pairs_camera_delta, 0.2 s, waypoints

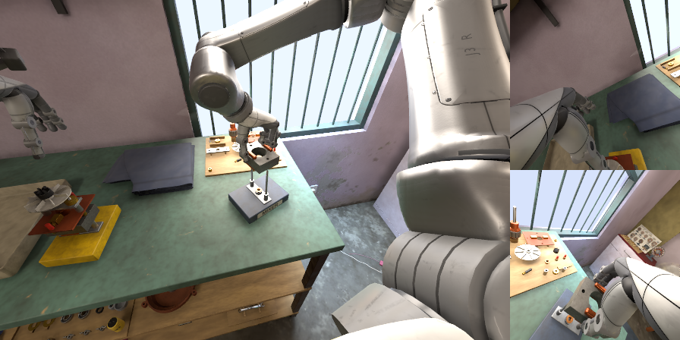R 7 -50 523, 1 75 66, 78 -41 46, 62, tips 12 11 134, 26 89 135, 7 89 136, -11 46 60. L -445 -71 419, 0 76 65, 46 58 -67, 104, tips 9 10 133, 25 -112 135, 6 -113 135, -11 -113 131. Base. Head -27 41. Camera 496, 0 -76 -65

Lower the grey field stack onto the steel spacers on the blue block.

R: position x=+0 y=+5 z=+4 rotation rx=-0.1 ry=+0.0 rz=+0.0 grip=-14 thumb thumb_x=+1 thumb_y=+29 thumb_z=-4 index index_x=-1 index_y=-14 index_z=-1 middle middle_x=-1 middle_y=-15 middle_z=-3 ring ring_x=+0 ring_y=-1 ring_z=+1 | L: position x=+0 y=+0 z=-1 rotation rx=+0.1 ry=+0.0 rz=+0.0 | base forward=+0 left=+0 turn_left=+0.0
